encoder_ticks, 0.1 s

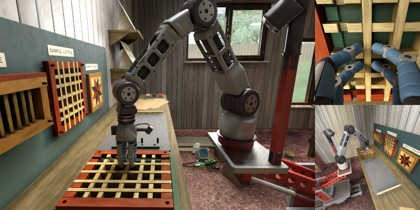R joints -25 32 108 0 39 -65, 769 226 901, 1 0 -100, 1 100 0, 14, tips 19 -15 146, 18 15 145, -18 15 146, -18 -15 146. Torso joints 395. Camera 657 808 1245, 1 -97 -23, -100 -1 0
1762,2408,3280,2049,2497,1314,14,19,-15,146,18,15,145,-18,15,146,-18,-15,146,395

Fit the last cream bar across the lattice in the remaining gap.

1774,2384,3282,2049,2520,1302,15,19,-16,146,18,15,145,-18,16,146,-18,-15,146,395
